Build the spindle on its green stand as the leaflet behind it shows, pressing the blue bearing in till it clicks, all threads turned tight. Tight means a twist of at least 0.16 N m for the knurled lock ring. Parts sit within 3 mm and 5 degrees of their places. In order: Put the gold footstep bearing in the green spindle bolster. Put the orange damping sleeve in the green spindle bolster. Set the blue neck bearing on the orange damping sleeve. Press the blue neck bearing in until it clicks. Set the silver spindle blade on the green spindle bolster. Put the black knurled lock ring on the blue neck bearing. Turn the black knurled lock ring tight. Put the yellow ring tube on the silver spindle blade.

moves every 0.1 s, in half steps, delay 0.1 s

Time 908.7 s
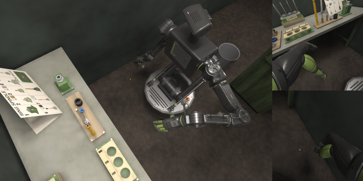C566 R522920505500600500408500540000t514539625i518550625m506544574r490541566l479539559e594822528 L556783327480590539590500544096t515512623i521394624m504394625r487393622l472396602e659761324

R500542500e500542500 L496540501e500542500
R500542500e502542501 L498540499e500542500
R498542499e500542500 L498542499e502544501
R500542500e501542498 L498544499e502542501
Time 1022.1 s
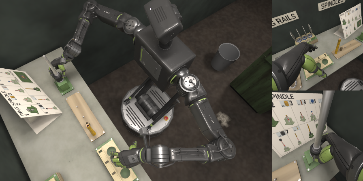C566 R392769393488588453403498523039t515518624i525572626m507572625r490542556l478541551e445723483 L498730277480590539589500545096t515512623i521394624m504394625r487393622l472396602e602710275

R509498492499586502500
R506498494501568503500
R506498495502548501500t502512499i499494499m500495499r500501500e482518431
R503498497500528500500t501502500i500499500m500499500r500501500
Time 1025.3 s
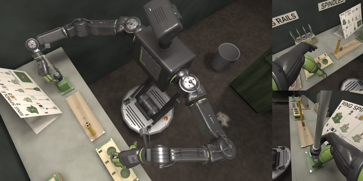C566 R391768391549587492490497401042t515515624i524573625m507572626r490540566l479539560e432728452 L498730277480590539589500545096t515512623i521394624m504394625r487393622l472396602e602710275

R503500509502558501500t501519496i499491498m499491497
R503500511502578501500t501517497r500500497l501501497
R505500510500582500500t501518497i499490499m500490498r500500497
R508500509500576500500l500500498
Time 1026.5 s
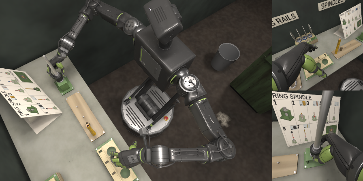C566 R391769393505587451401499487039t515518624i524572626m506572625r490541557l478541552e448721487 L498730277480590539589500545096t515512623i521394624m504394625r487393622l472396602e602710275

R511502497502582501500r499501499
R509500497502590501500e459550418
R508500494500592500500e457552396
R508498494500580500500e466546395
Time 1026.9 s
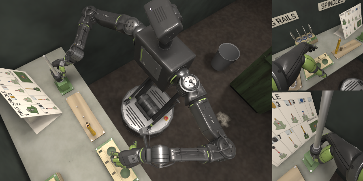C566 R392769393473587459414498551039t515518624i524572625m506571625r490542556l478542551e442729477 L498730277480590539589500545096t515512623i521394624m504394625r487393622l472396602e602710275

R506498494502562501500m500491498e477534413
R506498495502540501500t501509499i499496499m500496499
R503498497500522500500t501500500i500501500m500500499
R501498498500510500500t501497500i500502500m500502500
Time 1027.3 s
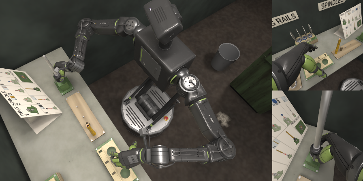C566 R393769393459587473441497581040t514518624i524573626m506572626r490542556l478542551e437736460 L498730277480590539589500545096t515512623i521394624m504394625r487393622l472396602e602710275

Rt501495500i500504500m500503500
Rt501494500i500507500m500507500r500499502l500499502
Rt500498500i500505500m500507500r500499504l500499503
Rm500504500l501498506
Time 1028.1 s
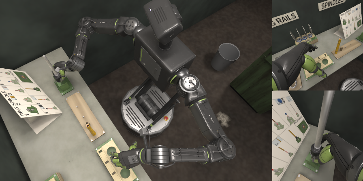C566 R393769392464588468431497572052t515514624i524580626m506580625r490540564l478540557e437736462 L498730277480590539589500545096t515512623i521394624m504394625r487393622l472396602e602710275

R493498508499412497500r500500502l501500501
R494500505498406499500l501500501
R495496503497414501500
R495496503498428499500e521460540
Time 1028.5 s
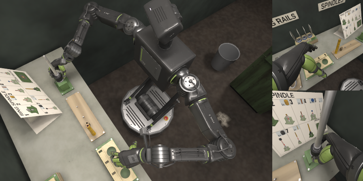C566 R392769393491588453401498515051t515514624i524580626m506580625r490540566l479540559e445726482 L498730277480590539589500545096t515512623i521394624m504394625r487393622l472396602e602710275

R494496500498436499500l500499501
R494496500497440501500
R494496500497444501500
R496496501500446500500
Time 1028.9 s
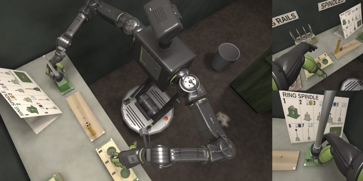C566 R391769393515587453405499468051t515514624i524580626m506580625r490540566l478539560e448720487 L498730277480590539589500545096t515512623i521394624m504394625r487393622l472396602e602710275

R496496499500446500500
R497496497500440500500
R497498495497436501500
R500498494497430501500
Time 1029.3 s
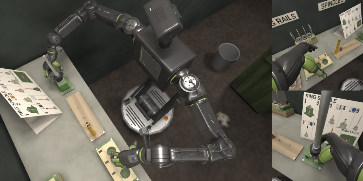C566 R391769393531587462423499436051t515514624i524580626m506580625r490540566l478539560e444723482 L498730277480590539589500545096t515512623i521394624m504394625r487393622l472396602e602710275

R500498494500420500500
R498496493500418500500t500505500i500495500m500495500
R500496494497432501500
R503496497499452502500t500505500i500495500m500495500
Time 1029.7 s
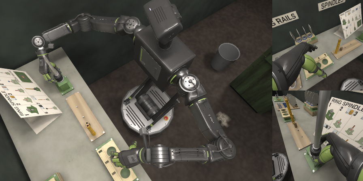C566 R391768392548586485476497403046t515516624i524577626m506577625r490540566l478539560e436729463 L498730277480590539589500545096t515512623i521394624m504394625r487393622l472396602e602710275

R504496501502476501500t500499500i500494500m500495500
R501498503502494501500i500494500m500495500
Rt500501500i499499500m500499500
R501500504502506501500t500509499i499496499m500497499r500500499l501500499
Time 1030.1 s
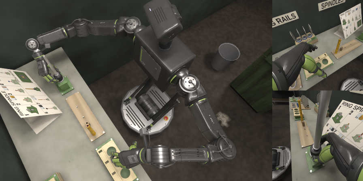C566 R391768391550587493492496400042t515515624i524573626m506573626r490540566l478539560e433729452 L498730277480590539589500545096t515512623i521394624m504394625r487393622l472396602e602710275

R502500507502524501500t501516497i499493498m500494497r500500497l501500497
R501500509500544500500t501520496i499490498m500491497
R503500511500566500500r500500497l501500497e535494608
R503500509502580501500i498489498m499490498r500500497l501501497
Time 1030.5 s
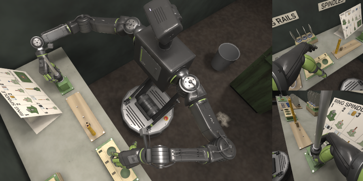C566 R391768392547587482469498405039t515518624i524573625m507572625r490540564l479539557e435730461 L498730277480590539589500545096t515512623i521394624m504394625r487393622l472396602e602710275

R505500510500580500500r500500497
R506500508500572500500t502518497m499490497r500500497l500500498
R506502506500566500500r500501497l500500498
R506502506500560500500
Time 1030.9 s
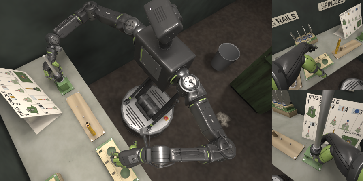C566 R391768392530587461423499437039t515518624i524572626m506572625r490540560l479540554e444724481 L498730277480590539589500545096t515512623i521394624m504394625r487393622l472396602e602710275

R509502505500556500500
R509502505500554500500r500501498l500501499
R510502503500556500500
R510502503503560499500
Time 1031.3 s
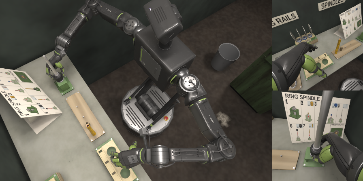C566 R391769393511587452403498474039t515518624i524573626m506572625r490541558l479540552e448720488 L498730277480590539589500545096t515512623i521394624m504394625r487393622l472396602e602710275

R510502501503564499500r500501499l500501499
R511502499502574501500
R511502499500586500500
R509500497500592500500t501519496r499501499
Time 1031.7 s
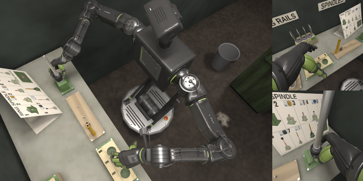C566 R392769393490587453402498518039t515518624i524573626m506572625r490542557l478541551e446724484 L498730277480590539589500545096t515512623i521394624m504394625r487393622l472396602e602710275

R508500494502590501500
R508498494502574501500e468538400
R506498495503554499500t501514497i500492498m500493498
R505498497501532498500t501505500i500497500m500498500
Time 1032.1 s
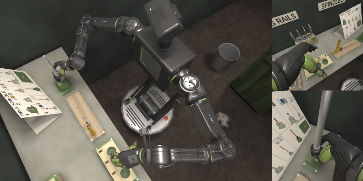C566 R392769393462587470435497576039t514518624i523572626m506572625r490543556l478542551e438735464 L498730277480590539589500545096t515512623i521394624m504394625r487393622l472396602e602710275

R504498499500516500500t501499500i500501500m500501500
Rt501497500i499503500m500503500
R500500500t501495500i499505500m500504500
R499500502501482498500t501495500i500507500m500506500r500498504l500499504
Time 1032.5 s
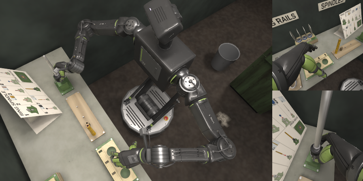C566 R393769392458587474443497582044t514516624i523575626m506575625r489543556l478542551e437737458 L498730277480590539589500545096t515512623i521394624m504394625r487393622l472396602e602710275

R498498506501460498500t501498500i500505500r500499504l500499503
R495498509500436500500t500501500i500502500r500499507l501498506
R495500509498416499500i500499500m501500500l501499503
R496500507498408499500t500501500r500499505l500500503
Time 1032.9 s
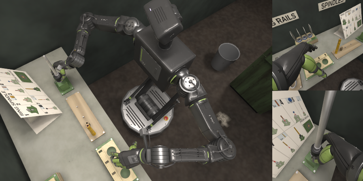C566 R392769392471588461418498557052t515513624i523581626m506580625r490541562l478540556e439733468 L498730277480590539589500545096t515512623i521394624m504394625r487393622l472396602e602710275

R494498505498410499500r500500502l500500502
R493498502498418499500r500500502
R493496502497430501500e516462530
R496496501497438501500l501500501
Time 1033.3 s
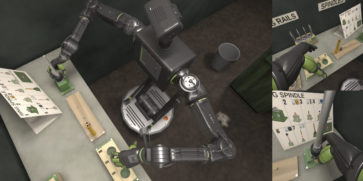C566 R392770393501588452400499496051t515514624i523580626m507579625r490541566l478539559e447723486 L498730277480590539589500545096t515512623i521394624m504394625r487393622l472396602e602710275

R494494500498444499500
R496496501500446500500
R496496501499446502500
R496498499499444502500
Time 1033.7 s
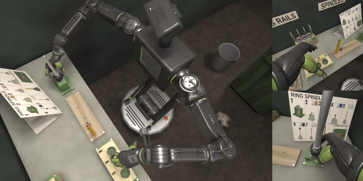C566 R391769393521587456411499455051t515514624i523580626m507579625r490541566l479539559e447720487 L498730277480590539589500545096t515512623i521394624m504394625r487393622l472396602e602710275

R497498495498438499500
R498498493498434499500
R498496493497426501500
R498496493499418502500t500501500i500498500m500498500
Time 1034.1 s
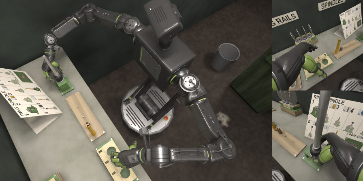C566 R391769392539586469441498419051t515514624i523580626m507579625r490541566l479539559e442725478 L498730277480590539589500545096t515512623i521394624m504394625r487393622l472396602e602710275

R500496494499424502500t500505500i500495500m500495500
R502496494499438502500i500495500m500495500
R503496499500462500500t500505500i500494500m500495500
R503496503502484501500t500499500i500493500m500495500
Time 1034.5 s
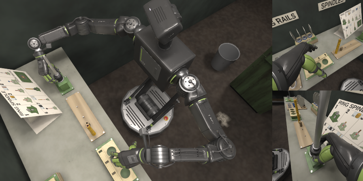C566 R391768391549586490488496401044t515516624i523575626m507575625r490541566l479539559e434729456 L498730277480590539589500545096t515512623i521394624m504394625r487393622l472396602e602710275

Ri500497500m500495500
R501498504t500502499i500497499m500499499
Rt500510499i500494498m500496498r500500498l500500499
R503500505502514501500t501517498i499491498m499493498r500500497l500500497
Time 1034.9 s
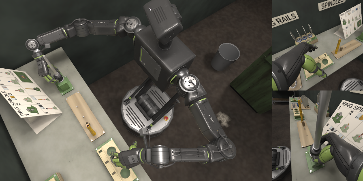C566 R391768391549587493492496400042t515515624i524573626m507572626r490541566l479539559e432728452 L498730277480590539589500545096t515512623i521394624m504394625r487393622l472396602e602710275

R502500507500532500500t501520497i499489498m499491498
R503500509500552500500r500500497l501501497
R503500511502574501500i499488497m500490497r500500497
R505500510502580501500l501501498
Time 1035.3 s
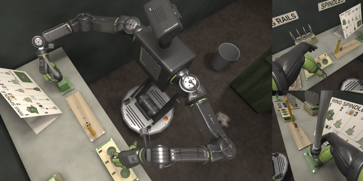C566 R391768392545587480463498407039t515518624i524572626m506572625r490541562l479540556e436729463 L498730277480590539589500545096t515512623i521394624m504394625r487393622l472396602e602710275

R507502511500576500500r500500497l500500498
R508502509500572500500
R508502507500564500500r500501497l500500498
R509502505500556500500
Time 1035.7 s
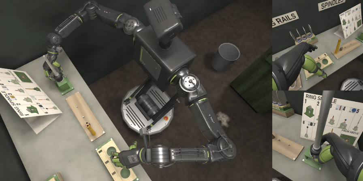C566 R391768392528587460419499441039t515518624i524572625m506572625r490541559l478540553e445724482 L498730277480590539589500545096t515512623i521394624m504394625r487393622l472396602e602710275

R509502505500554500500
R510502503500556500500t502519496r500501498l500501499
R510502501500558500500
R510502501500560500500
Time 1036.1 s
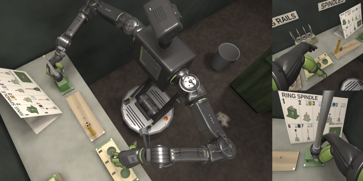C566 R391769393512587453404499474039t515518624i524572625m506572625r490542557l478541552e448721488 L498730277480590539589500545096t515512623i521394624m504394625r487393622l472396602e602710275

R511502499500568500500
R511502499502580501500e471536451
R509500497502588501500e459544422
R510500495499592502500
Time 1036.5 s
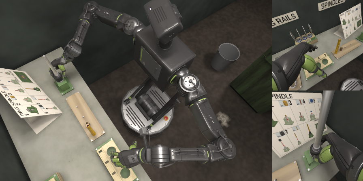C566 R392769393487588453403498524039t515518624i524572625m506572625r490542556l478542551e445725482 L498730277480590539589500545096t515512623i521394624m504394625r487393622l472396602e602710275

R508500494499584502500
R506498494502566501500
R506498495502546501500t502511499i499493499m500495499
R503498497500526500500t501501500i500499500m500499500
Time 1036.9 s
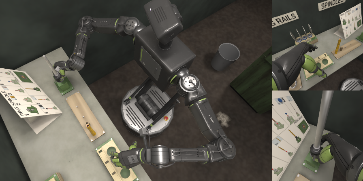C566 R393769393463588469433498575039t514518624i524572625m506572625r490542556l478542551e438735463 L498730277480590539589500545096t515512623i521394624m504394625r487393622l472396602e602710275

R503500499500512500500t500498500i500502500m500502500
Rt500496500i500504500m500504500
R500500500500492500500t501495500i500506500m500507500r500499502l500500501
R499498504500474500500t501497500i500506500m500507500r500500504
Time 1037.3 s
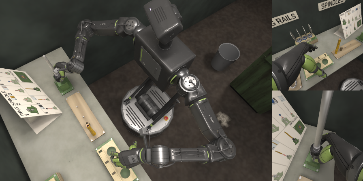C566 R393769392459588474442498582046t514515624i524576626m506576626r490542556l478542551e437737458 L498730277480590539589500545096t515512623i521394624m504394625r487393622l472396602e602710275

R496498507500452500500t501500500i499503500m500504500r500499503l501498505
R495500509500428500500t500501500m500501500r500499506l500499503e524454596
R493500508498412499500m500499500l501497504
R494498506498406499500r500499504l501498503
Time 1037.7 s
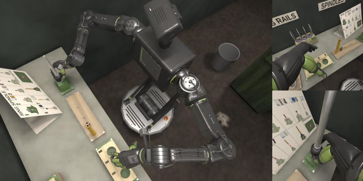C566 R392770393470588462419498558052t515513624i524580626m506581626r490541561l478540555e440732471 L498730277480590539589500545096t515512623i521394624m504394625r487393622l472396602e602710275

R495496503498412499500r500500502
R495496503498424499500r500500502
R494496500497434501500l500501501
R494494500497440501500
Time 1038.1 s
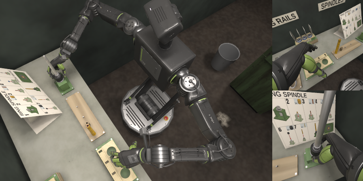C566 R392770393503588452400499491051t515514624i523580626m506580626r490540566l479538558e447722486 L498730277480590539589500545096t515512623i521394624m504394625r487393622l472396602e602710275

R494494500498444499500l500501501
R496496501499448502500
R496496499499446502500
R497498497500442500500
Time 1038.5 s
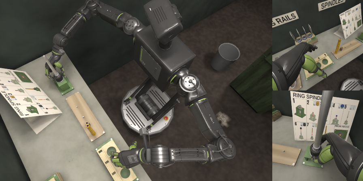C566 R391769393520587455410499456051t515514624i523580626m506580626r490540566l479539559e447721486 L498730277480590539589500545096t515512623i521394624m504394625r487393622l472396602e602710275

R497498495498436499500
R499496496497432501500
R498496493497422501500
R498496493499418502500t500505500i500495500m500494500
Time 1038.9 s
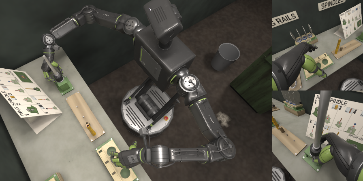C566 R391769392541587471446498416051t515514624i523580626m506580626r490540566l479539559e442727477 L498730277480590539589500545096t515512623i521394624m504394625r487393622l472396602e602710275

R500496492499428502500
R501496496500446500500t500505500i500495500m500494500
R504498501502472501500t500499500i500494500m500494500
Ri500495500m500494500
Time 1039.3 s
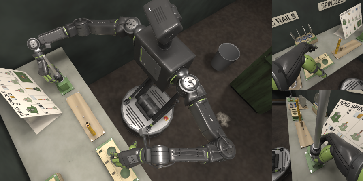C566 R391768391550586491490496401043t515516625i523574626m506573626r490540566l479539559e433729454 L498730277480590539589500545096t515512623i521394624m504394625r487393622l472396602e602710275

R501498504t500501500i500499500m500499500
R501498504500502500500t500509499i500496499m500496498r500500499
R502500507500518500500t501516497i500493498m500493497r500500497l500500497e508498536
R501500509502540501500t501520496i499490497m500490496l501500497
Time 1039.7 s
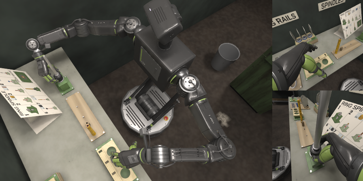C566 R391768391549587492491496400042t515516625i524573626m506572626r490540566l479539559e433729452 L498730277480590539589500545096t515512623i521394624m504394625r487393622l472396602e602710275

R503500509502564501500i499490498r500500497
R505500512500580500500r500500497l501501498
R507500511500580500500r500500497l500500498
R508500509500572500500t502517497r500500497l500500498
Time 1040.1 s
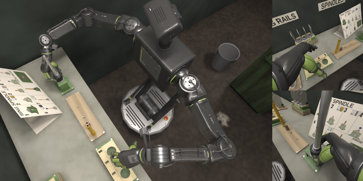C566 R391768392542587474450498414039t515518624i524573625m507572625r490540562l479539556e440728472 L498730277480590539589500545096t515512623i521394624m504394625r487393622l472396602e602710275

R508502507500568500500r500500497l500500498
R509502505500562500500
R509502505500556500500r500501498l500501498
R510502503501554498500
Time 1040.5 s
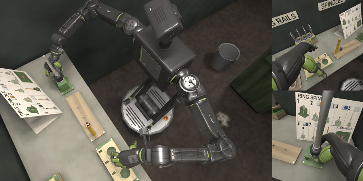C566 R391769393522587456412498453039t515518624i524573625m507572625r490540559l479540553e446722486 L498730277480590539589500545096t515512623i521394624m504394625r487393622l472396602e602710275

R510502503501558498500
R510502501500560500500r499501499l500501499
R510502501500562500500
R511502499500572500500
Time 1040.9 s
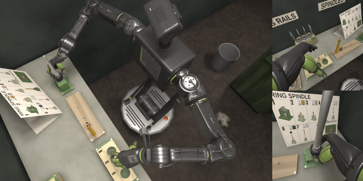C566 R391769393501587451400499495039t515518624i524573625m507572625r490541557l478541552e448721487 L498730277480590539589500545096t515512623i521394624m504394625r487393622l472396602e602710275

R511500497500584500500r500501499
R510500495502592501500e458552413
R508500494502592501500e456552392
R508498494501576503500e468542402
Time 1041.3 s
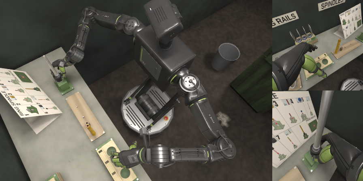C566 R392769393476587458412499547039t515518624i524572625m507572625r490542556l478541551e442730476 L498730277480590539589500545096t515512623i521394624m504394625r487393622l472396602e602710275

R506498495501558503500t503515497i498492498m499492498r500501499
R503498497500538500500t501506499i499496499m500497499
R503498499500520500500t500499500i500501500m500501500r500499500
R503498499500508500500t501497500i501503500m500502500r500499500
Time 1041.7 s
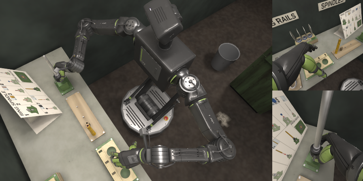C566 R393769393460588474442498581040t514517624i524573625m506573625r490543556l478541551e437736459 L498730277480590539589500545096t515512623i521394624m504394625r487393622l472396602e602710275

Rt501495500i500504500m500504500
Rt501495500i500506500m500506500r500499502l500500502
Rt500499500m500506500r500499506l500499503
Ri500502500m500503500r500499505l501498506
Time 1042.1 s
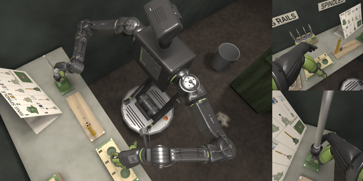C566 R393769392459588474443498582051t515512624i524579625m507578625r490541558l478541552e436737457 L498730277480590539589500545096t515512623i521394624m504394625r487393622l472396602e602710275

R499498504500486500500
R498498506500466500500r500500502l500500503
R498500508500442500500r500500502l500500502
R496500507498424499500r500500502l500500502
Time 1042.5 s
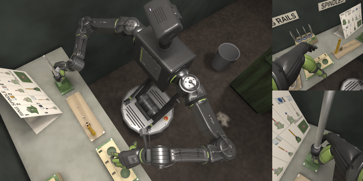C566 R393769392462588470434497575051t515514624i524580625m507580625r490540562l479540557e437735462 L498730277480590539589500545096t515512623i521394624m504394625r487393622l472396602e602710275

R494498506498416499500r500500502
R494498506498412499500r500500502
R494498505498416499500r500500502
R493496502498424499500e521458540
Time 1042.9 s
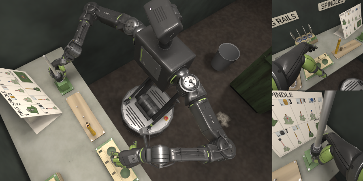C566 R392770393491588453401499516051t515514624i524580625m507580625r490540565l478540559e445726482 L498730277480590539589500545096t515512623i521394624m504394625r487393622l472396602e602710275

R494496500497434501500t500505500i499495500m500495500
R494494500497446501500
R496496501497460501500t500505500i500495500m500495500
R499496502499480502500t500504500i500495500m500495500
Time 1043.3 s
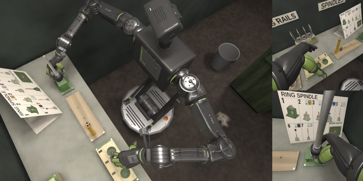C566 R391769393512587453403499474044t515517624i524576625m507576625r490540566l479540559e448720487 L498730277480590539589500545096t515512623i521394624m504394625r487393622l472396602e602710275

R501496503t500499500i500498500m500495500
Rt500501500m500499500
R502498501500506500500t500509499i499495499m500497499r500500499l500500499
R506498502500520500500t501517497i499492498m500494497r500500497l500500497
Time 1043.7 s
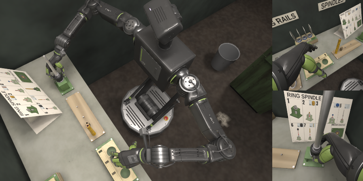C566 R391769393515587453406498467042t515517624i524574626m507574626r490540566l479540559e448720487 L498730277480590539589500545096t515512623i521394624m504394625r487393622l472396602e602710275

R508498502500538500500t501520496i499491498m499491497l501500497
R508500502500556500500t502518497i499490498r500500497
R508498502500568500500t504518497i499489498m499489497r500500497l501501498
R508498500500574500500t505517497l500500498
